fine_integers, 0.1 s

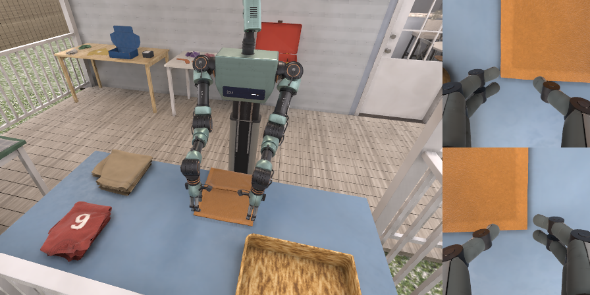R 605 -131 848, 1 10 -99, 100 1 1, 44, tips 0 -31 146, 12 30 146, -12 30 146. L 598 126 848, 1 -10 -100, -100 -1 -1, 44, tips 0 31 145, 12 -30 146, -12 -30 147. Base. Camera 1337 131 1761, -79 -16 -59, -21 98 1
60516,-13084,84805,-21615,-21901,-1228,4400,0,-3113,14551,1151,2989,14649,-1152,3003,14649,59827,12596,84835,21864,-21620,1146,4391,0,3126,14542,1152,-2959,14630,-1151,-2992,14651,0,0,0

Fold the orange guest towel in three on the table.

60886,-12997,84457,-21664,-21992,-1236,4388,0,-3077,14546,1151,3044,14640,-1152,2972,14641,60244,12384,84512,21980,-21684,1165,4411,0,3136,14538,1152,-2969,14624,-1152,-3060,14643,0,-11,2
